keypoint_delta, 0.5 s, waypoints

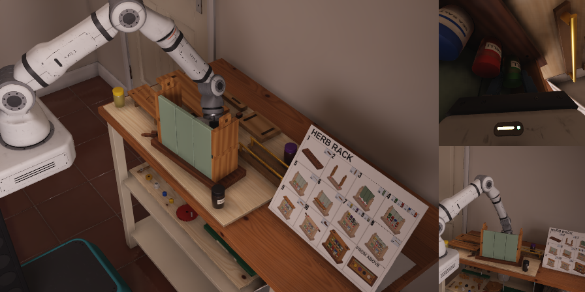R -13 1220 1404, 5 89 -46, 99 0 10, 41. Base. Camera 1310, 0 65 76, 100 0 0

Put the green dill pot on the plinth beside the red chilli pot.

R500501500485499498515499501 B500500500
